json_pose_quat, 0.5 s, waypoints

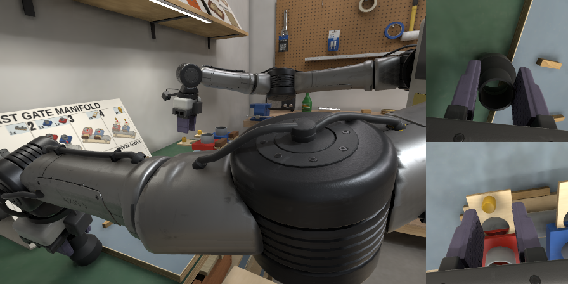R 706 -112 1042, 13 -1 -99, -11 -99 0, 32. L 729 343 942, 30 -36 -88, 0 -93 38, 35. Base. Camera 362 601 1205, 32 -91 -27, -95 -32 -4
{"right": {"position": [0.706, -0.112, 1.042], "rotation": [0.003, 0.996, -0.055, 0.067], "gripper": 0.032}, "left": {"position": [0.729, 0.343, 0.942], "rotation": [0.192, 0.969, 0.027, 0.152], "gripper": 0.035}, "base": [0.000, 0.000, 0.000]}

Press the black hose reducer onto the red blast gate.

{"right": {"position": [0.634, -0.193, 1.063], "rotation": [0.000, 0.999, 0.048, 0.011], "gripper": 0.072}, "left": {"position": [0.729, 0.343, 0.948], "rotation": [0.193, 0.969, 0.028, 0.151], "gripper": 0.000}}
